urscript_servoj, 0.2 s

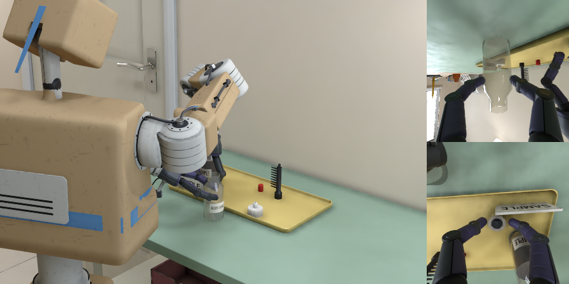R joints 106 6 -123 57 -70 28 84, 506 -195 35, -1 0 -100, 52 85 0, 39, tips 0 -28 146, 0 28 147. L joints 75 -8 -96 84 -18 -25 -7, 372 -247 75, 27 -84 -47, 95 31 0, 44, tips 0 30 146, 0 -31 146. Torso joints 417. Base. Camera -1236 -714 838, 90 26 -35, 28 -96 0
servoj([1.8508, 0.1050, -2.1470, 0.9978, -1.2184, 0.4919, 1.4619]) # right
rq_move(176) # right
set_thumb([0.000, -0.028, 0.146]) # right
set_index([0.000, 0.028, 0.147]) # right
servoj([1.3108, -0.1321, -1.6796, 1.4726, -0.3105, -0.4388, -0.1194]) # left
rq_move(165) # left
set_thumb([0.000, 0.030, 0.146]) # left
set_index([0.000, -0.031, 0.146]) # left
set_torso([0.417])
set_base([0.000, 0.000, 0.0000])

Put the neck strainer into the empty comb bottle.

servoj([1.8464, 0.1067, -2.1463, 0.9991, -1.2149, 0.4869, 1.4631]) # right
set_index([0.000, 0.027, 0.147]) # right
servoj([1.3104, -0.1327, -1.6802, 1.4711, -0.3098, -0.4382, -0.1203]) # left
rq_move(195) # left
set_thumb([0.000, 0.002, 0.136]) # left
set_index([0.000, 0.009, 0.130]) # left
set_base([0.000, 0.000, -0.0001])
